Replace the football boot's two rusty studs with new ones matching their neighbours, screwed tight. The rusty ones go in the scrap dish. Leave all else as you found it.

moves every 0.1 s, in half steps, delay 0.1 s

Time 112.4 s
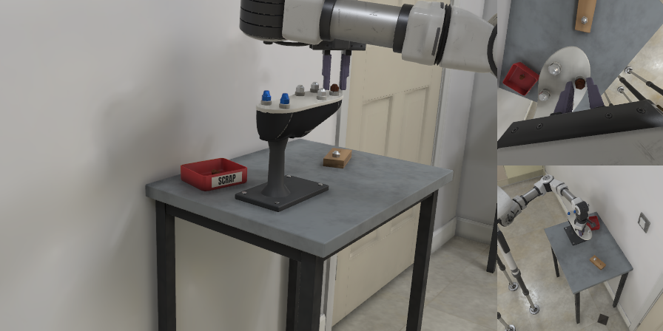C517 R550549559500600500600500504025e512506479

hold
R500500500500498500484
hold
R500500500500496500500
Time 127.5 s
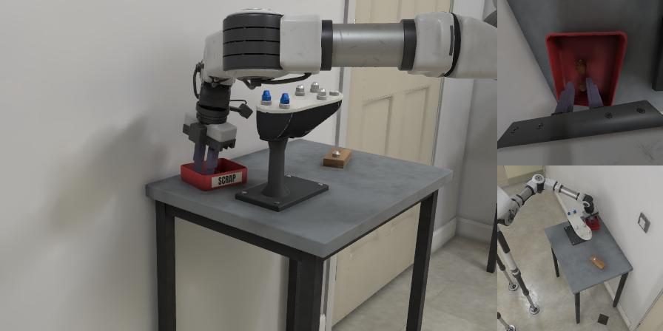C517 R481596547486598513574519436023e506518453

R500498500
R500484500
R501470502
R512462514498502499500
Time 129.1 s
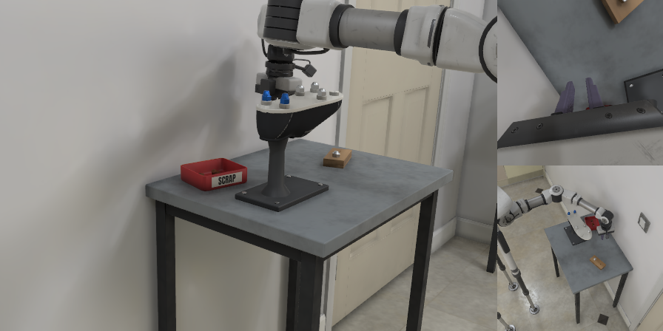C517 R523580590496600497565501424023e522511499

R606504538495514496500
R607510513495516496500
R604516487495518496500
R585518467497516497500
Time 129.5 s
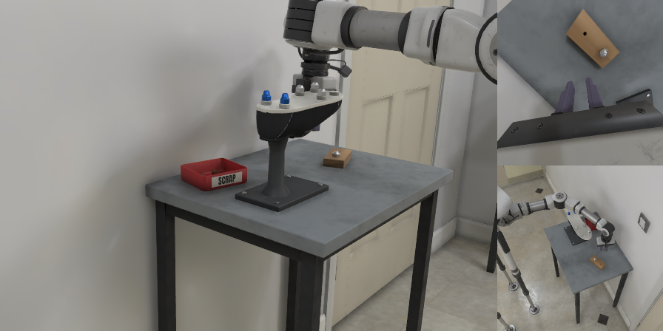C517 R546581596498600493555496417023e532512511

R565520457497514495500
R538522465497510497500
R516520480499506498500
R505512491
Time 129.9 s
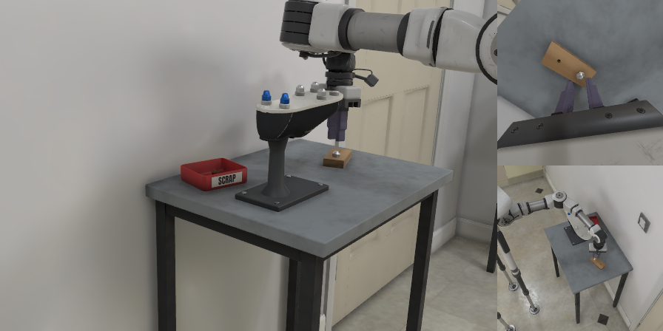C517 R558586589499600492547493412023e530513509

R501504496500502500500
hold
hold
R499510502500500500505
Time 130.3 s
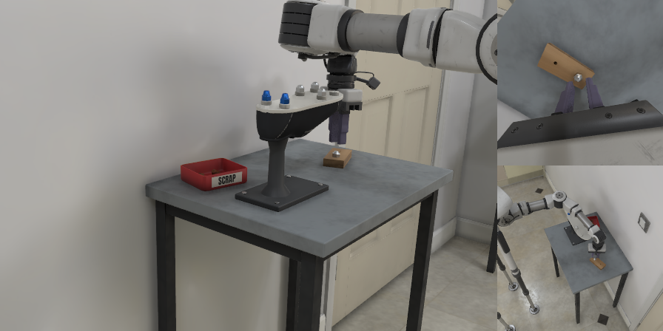C517 R559586588499600492546493411023e529514508

R501522502500498500500
R501530502
R500532500
R498526499
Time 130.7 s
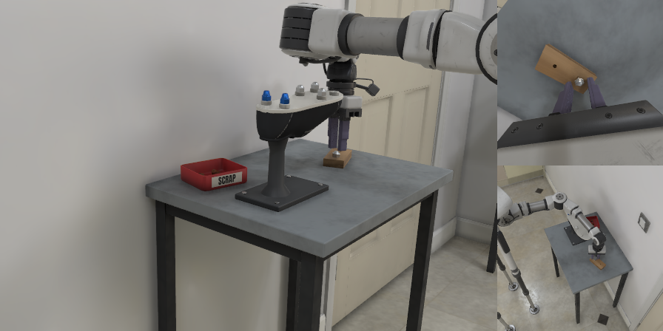C517 R559591588499600492547493412028e530516509

R500520500
hold
R500504500
hold
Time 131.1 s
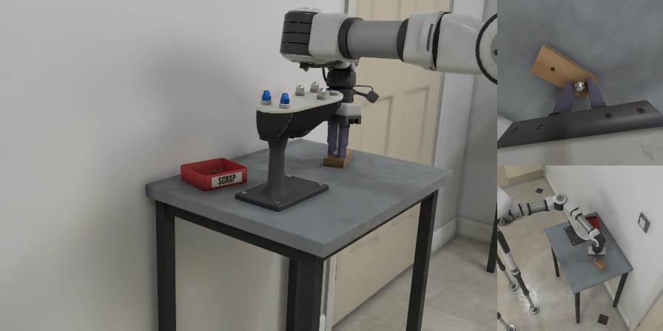C517 R559595588499600492547493412028e530518509

hold
R500502500500498500482
hold
hold
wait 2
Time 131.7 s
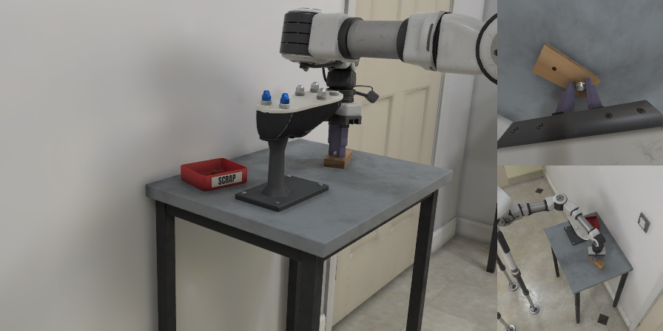C517 R559595588499600492547493412017e530518509

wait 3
R498488499
R499472502
R498454512
R500440521
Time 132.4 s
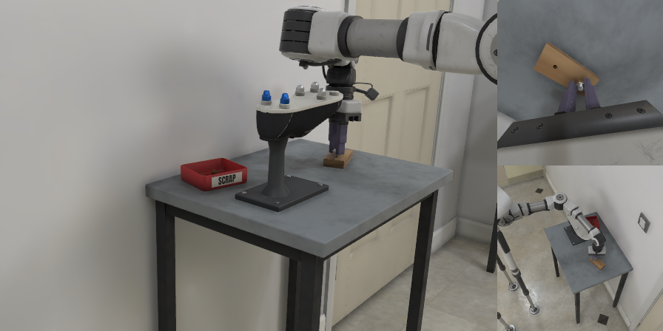C517 R559593588499600492548493412016e530517509

R500420515501498498500
R499404502502494499500
R496398484502490501500
R496400472502488501500e481452471
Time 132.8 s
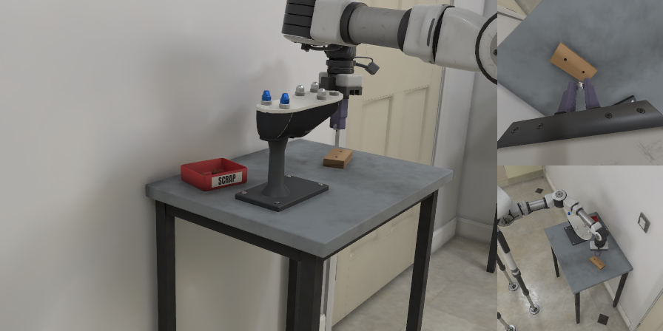C517 R559575591500600493549494413016e531508509

R495404461502486501500e476454462
R493408452502484501500e474452455
R490414443502486501500
R488422436502488501500
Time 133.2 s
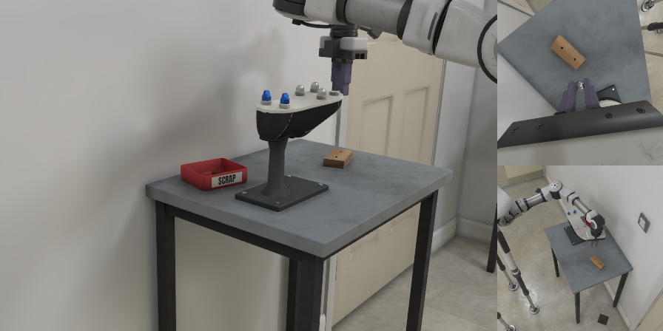C517 R557554583500600495558496419016e526497501

R482432428502492501500
R477446422502498499500
R474476427502496499500
R476504441502492499500
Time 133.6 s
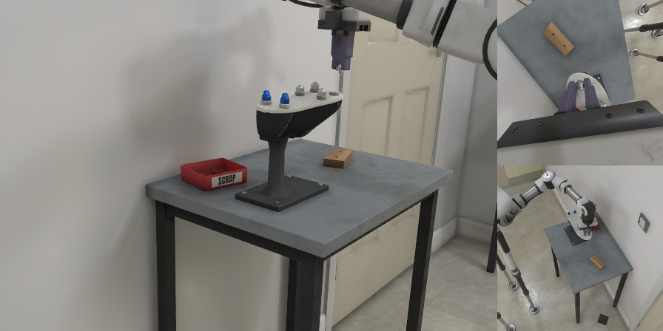C517 R554539568500600498563499422016e519489486

R484518464
R492522485500498500500
R497516495
hold
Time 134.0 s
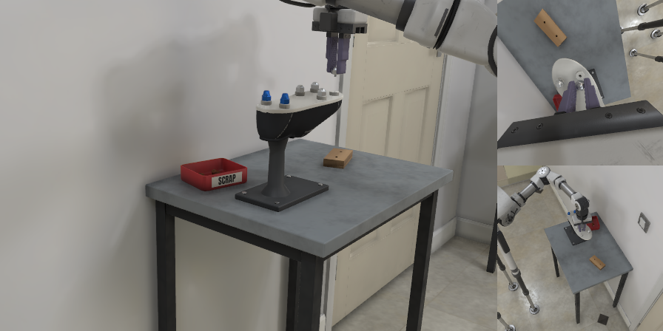C517 R550541559500600500566500425016e515489477

R500500500
hold
R500502500
R500514500
R502526501e496518501
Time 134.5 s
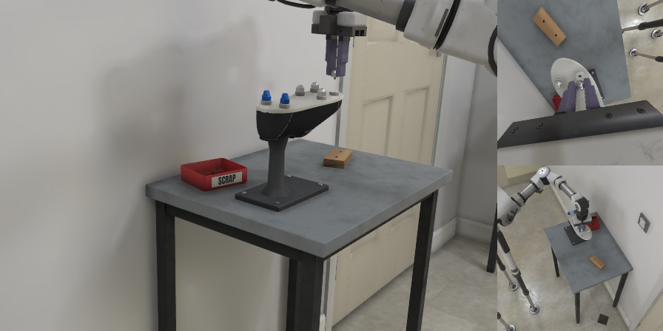C517 R550542559500600500566500425016e515489476

R502528501e496518501
R500524500e496514499
R500516500
R500510500
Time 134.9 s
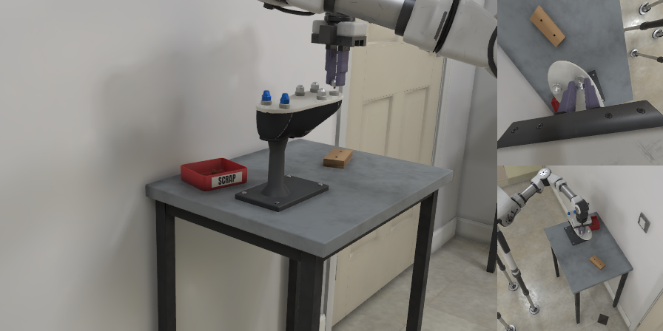C517 R550547559500600500566500425016e514493477

R500506500
R498504499
R501504498502500501500
hold
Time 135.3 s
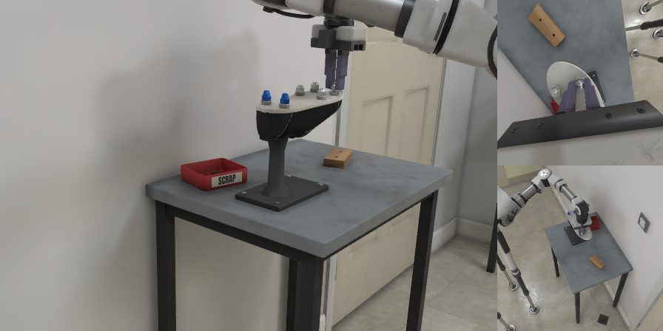C517 R550549559500600500566500425016e514494477

hold
R501500498500522500500
R501500498500550500500
R501500498500576500500
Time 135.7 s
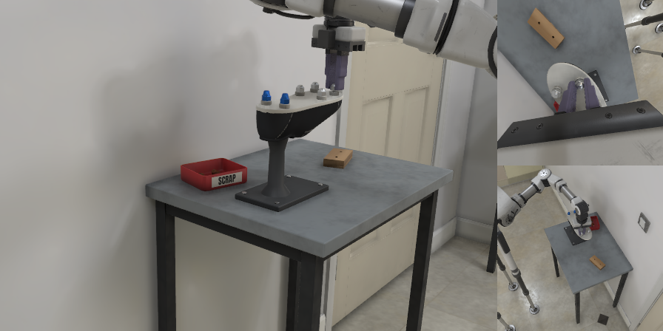C517 R550549559500600500557500418016e514494477

R501500498500594500500
R501500498500604500500
R501500498500606500500
R500500500499606502500
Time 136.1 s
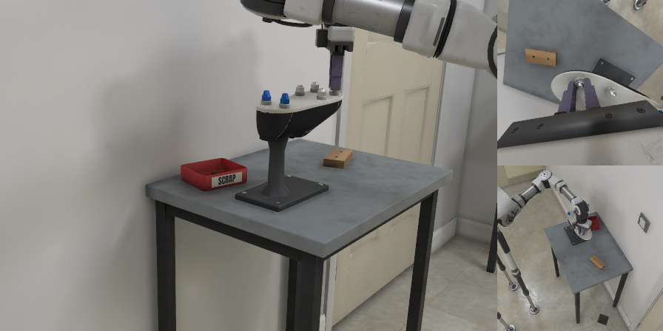C517 R550549559500600500491500400016e513497477

R500500500501604502500e497522503
R500500500502604501500
R500500500500604500500
R500500500500604500500
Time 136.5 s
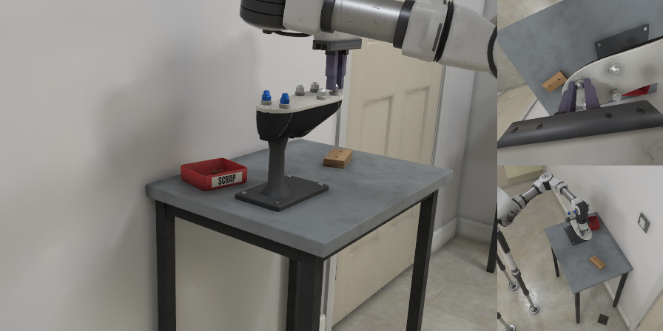C517 R550549559500600500430500429016e512501478

R500500500500604500500
R500500500502604501500
R500500500502604501500
R500500500499604502500
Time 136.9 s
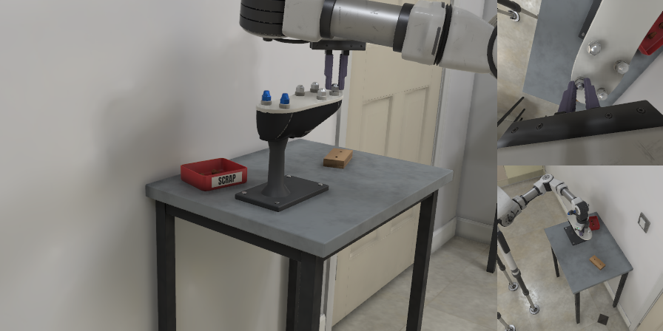C517 R550549559500600500400500509016e512504478

R500502500499604502500e501488498
R500502500502604501500
R500502500501604502500
R500502500499604502500
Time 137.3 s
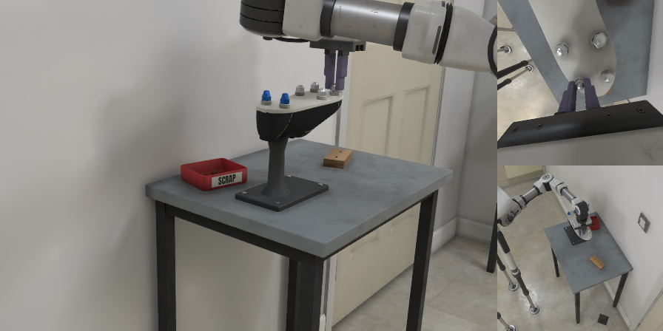C517 R550549559500600500435500576016e512504478

R502502501499604502500
R502502501500604500500
R502502499500604500500e501488498
R501502498499604502500e501480496
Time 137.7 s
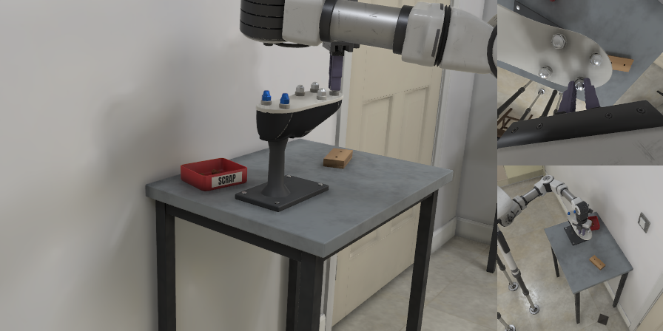C517 R550549559500600500507500600016e512506479

R501502498499606502500
R501502498500606500500
R502502499500604500500
R502502499499604502500
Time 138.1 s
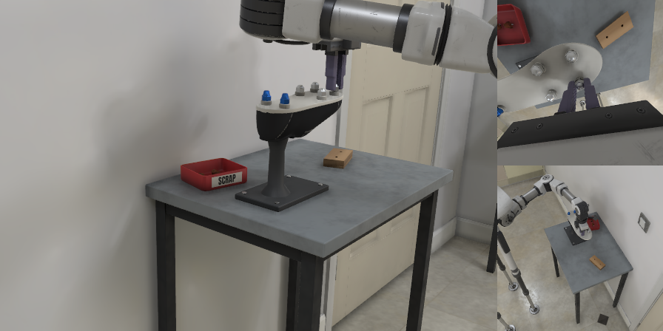C517 R550549559500600500576500565016e512505478

R501502498499604502500
R501502498499604502500
R501500498499598502500
R501498498500562500500
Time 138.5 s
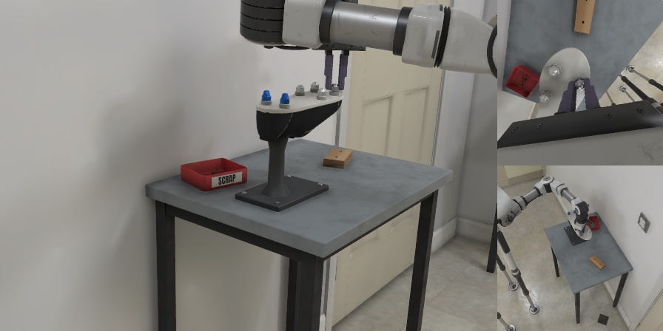C517 R550549559500600500600500493016e512507479

R501496498
hold
hold
R500500500
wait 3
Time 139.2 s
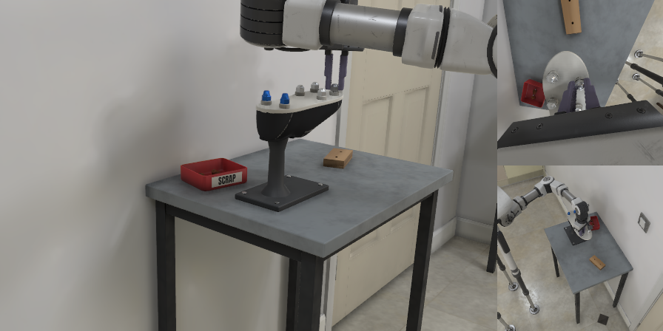C517 R550549559500600500597500476016e512508479

R501498498500500500510
R501496498500500500509
R501496498500496500500
R500496500500490500500
R500500500500474500500
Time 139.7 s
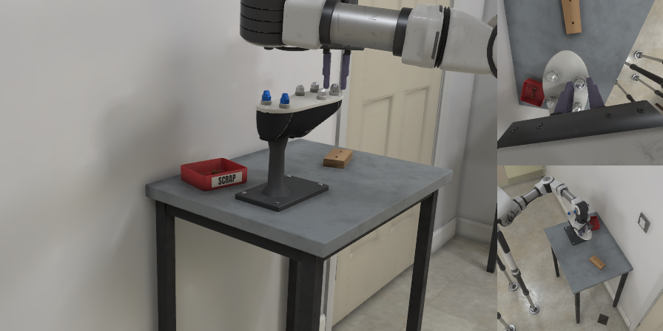C517 R550549559500600500597500478025e512508479

R500502500500454500500
R500500500500424500500
R500500500498402499500
R500500500499392498500
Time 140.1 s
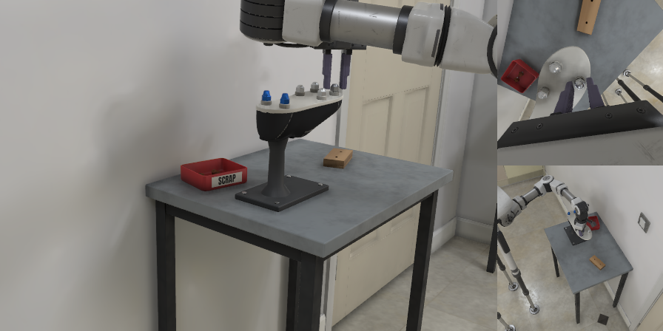C517 R550549559500600500598500521025e512506479

R500500500501388498500
R500500500500388500500e501490498
R500500500500390500500
R500502500501390498500
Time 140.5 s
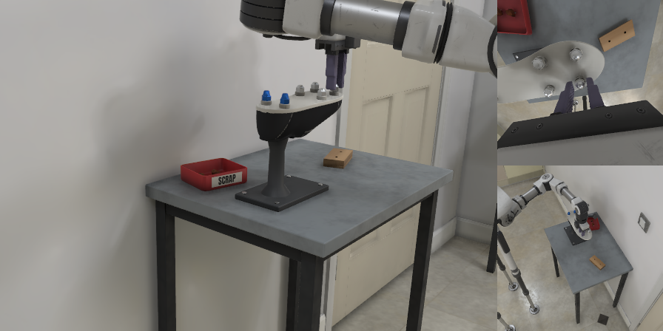C517 R550549559500600500550500586025e512503478

R500500500501388498500
R500500500498388499500
R500500500498388499500
R500500500501388498500
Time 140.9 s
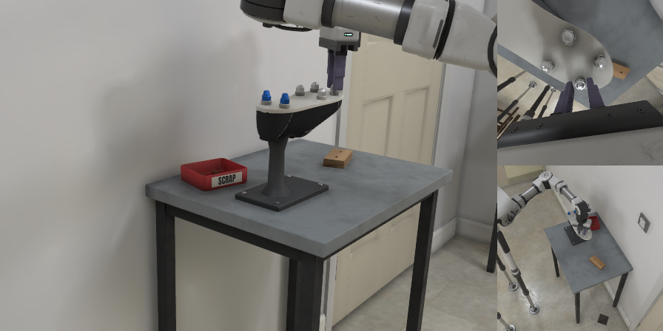C517 R550549559500600499470501595025e513499478

R500500500501390498500
R500500500500390500500e503484497
R500500500500388500500
R500500500500388500500
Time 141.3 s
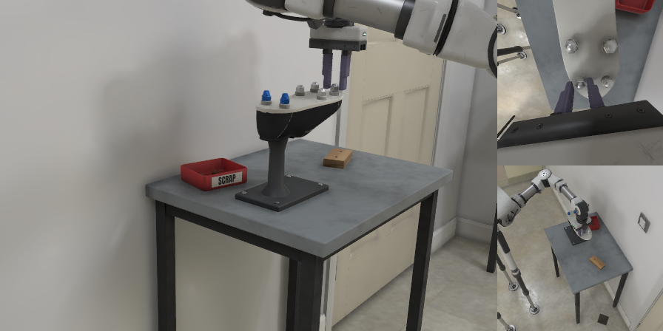C517 R550549559500600500409500541025e513495477

R500500500500390500500
R500500500501390498500
R500500500501388498500
R501502498498388499500
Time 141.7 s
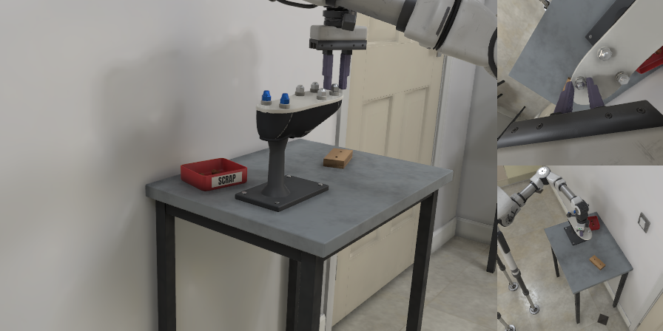C517 R550549559500600500408500460025e515489476

R500500500498390499500e504484499
R500500500500390500500e498508501
R500500500500388500500
R500500500500388500500e502492499
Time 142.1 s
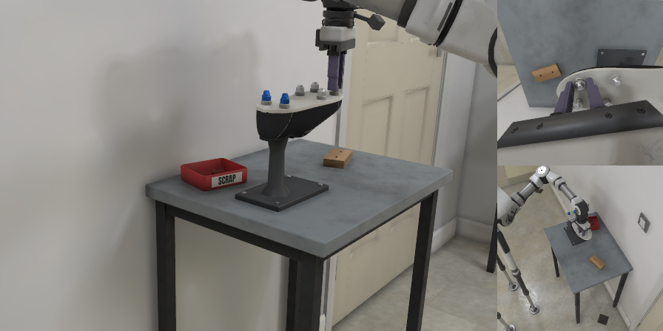C517 R550549559500600500468500405025e516487476

R500500500500396500500e496508499
R500500500501436498500
R500500500500478500500
R500500500
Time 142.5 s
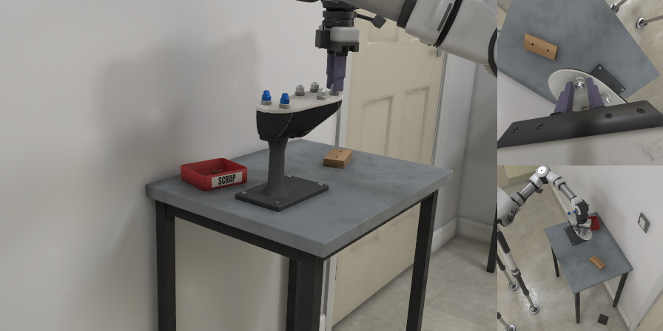C517 R550549559500600500527500404025e515487476

hold
R500500500500500500500
R500500500
R500500500500500500485
hold
R500500500500502500500
R500500500500506500500
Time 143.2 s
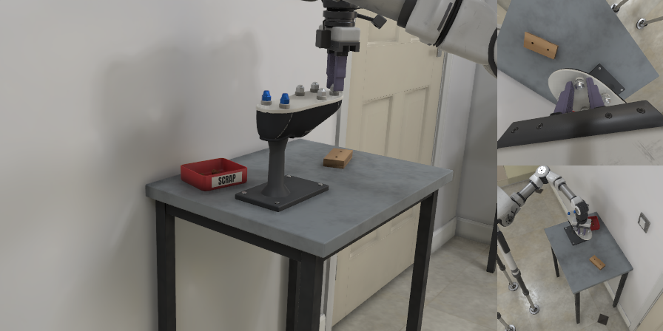C517 R550549559500600500527500404025e516486476

R500500500500518500500
R501500498500536500500
R501500498500560500500
R501500498500588500494
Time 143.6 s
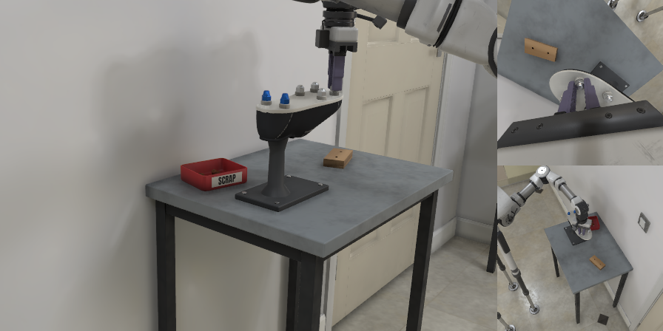C517 R550549559500600500513500401016e515487476

R501500498500606500500e492532506
R500500500499612502500
R500500500499612502500
R500498500500612500500
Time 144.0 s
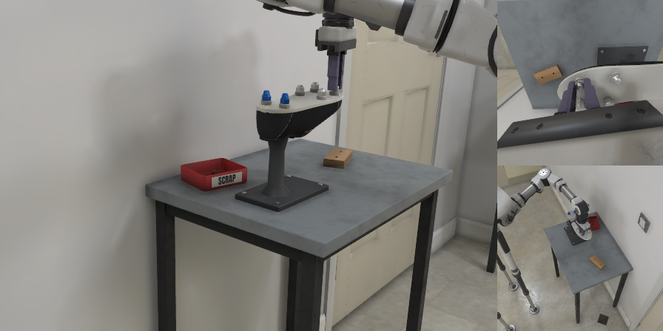C517 R550549559500600500444500417016e514493477

R500498500500612500500
R500498500502612501500
R500498500502610501500
R500498500502610501500
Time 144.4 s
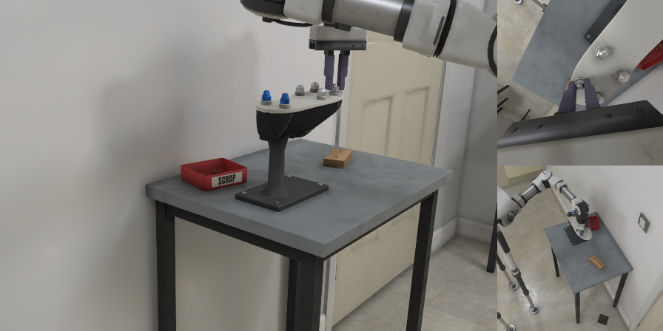C517 R550549559500600500401500487016e513498477

R500498500500612500500
R500498500501612502500
R500498500502612501500e499520504
R500498500500610500500
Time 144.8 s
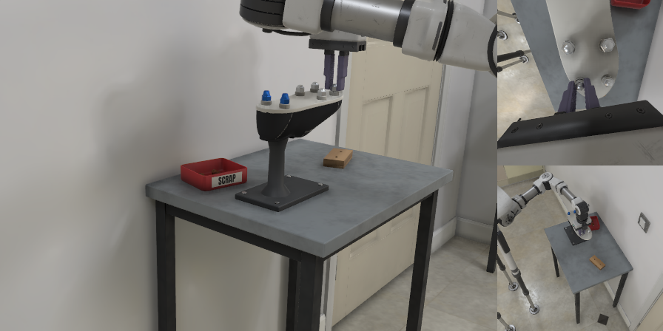C517 R550549559500600500424500565016e512501478

R502498501499610502500
R502498501501612502500
R502498501500612500500e499506502
R501498498500612500500e501488498
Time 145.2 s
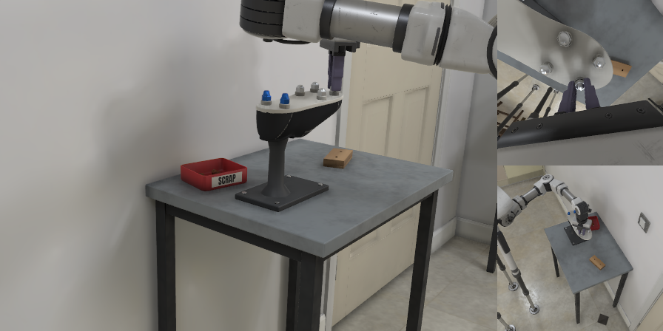C517 R550549559500600500496500600016e512505479

R501498498500612500500
R501498498500610500500
R501498498500610500500
R501498498499612502500
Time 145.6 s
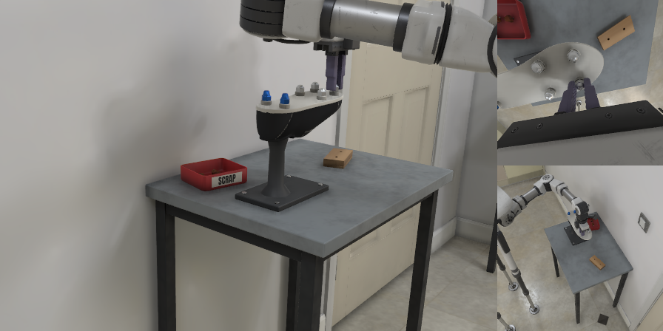C517 R550549559500600500572500570016e512505478

R501498498501612502500
R501498498502612501500
R501498498500586500500
R501498498499542502500
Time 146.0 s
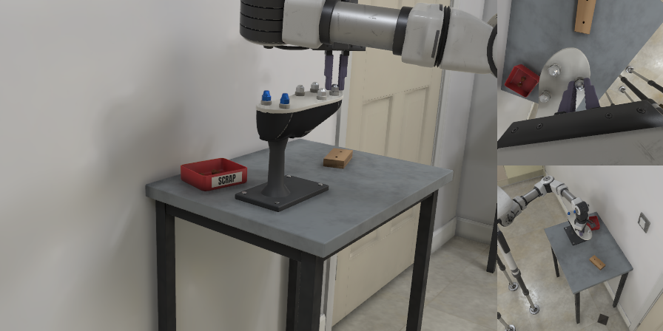C517 R550549559500600500600500493016e512507479

hold
hold
R501498498500498500510
R501498498500498500509
R501498498500496500500
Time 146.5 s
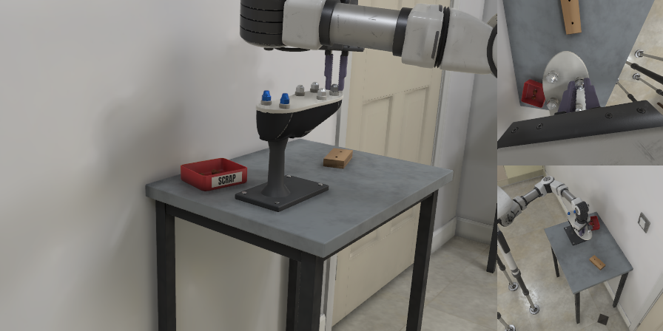C517 R550549559500600500597500475016e512508479

R501498498500490500500
R501498498500472500500
R500500500498452499500
R500500500498426499500
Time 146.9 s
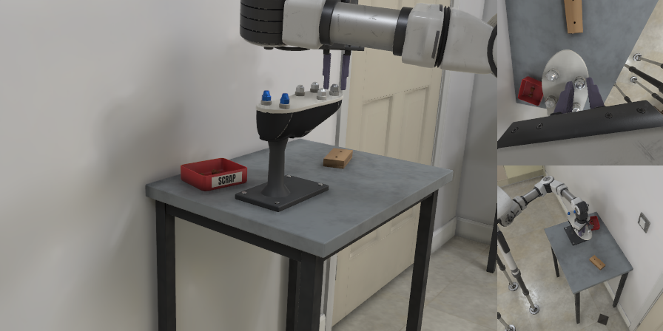C517 R550549559500600500599500485025e512507479

R500500500500406500500
R500500500500398500500
R500500500501394498500
R500500500501394498500e501492498
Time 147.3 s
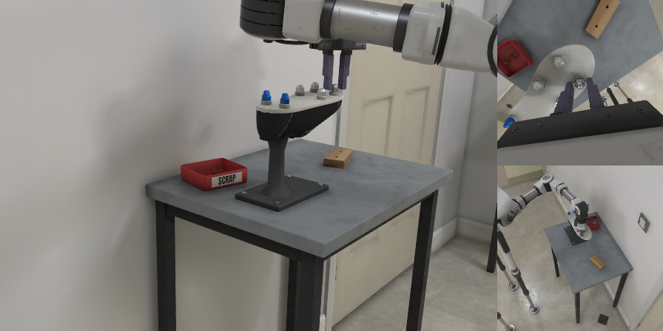C517 R550549559500600500592500539025e512504479

R500500500500394500500
R500500500500394500500
R500500500501394498500
R500500500501396498500
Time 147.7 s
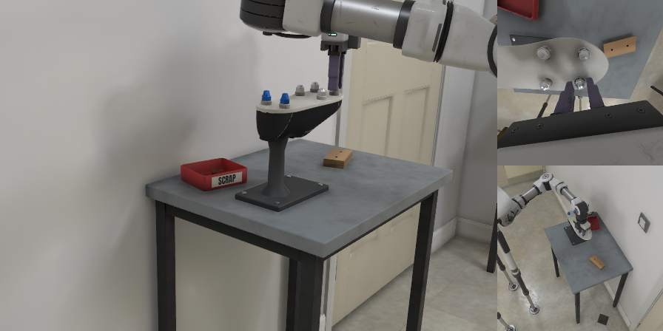C517 R550549559499600500528500596025e512502478

R500500500499396498500
R500500500498394499500
R500500500500394500500e502488499
R500500500500394500500
